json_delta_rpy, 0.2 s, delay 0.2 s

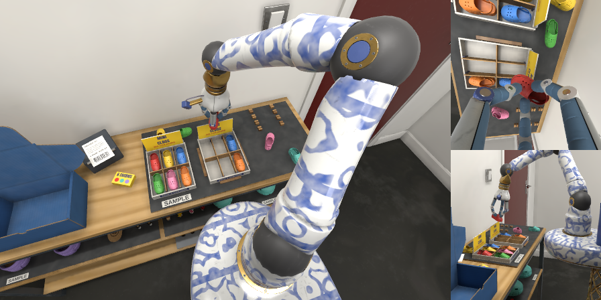R 505 18 176, 18 3 -98, 92 -36 15, 21, tips 0 -16 145, 18 8 146, -18 8 146. Base. Head -17 56. Camera 7 130 732, 53 -16 -83, -29 -96 0

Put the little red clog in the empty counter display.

{"arm": {"position": {"x": -8.7, "y": 9.5, "z": -32.1}, "rotation": {"roll": 0.2, "pitch": 2.8, "yaw": 5.5}, "grip": 0.05}}
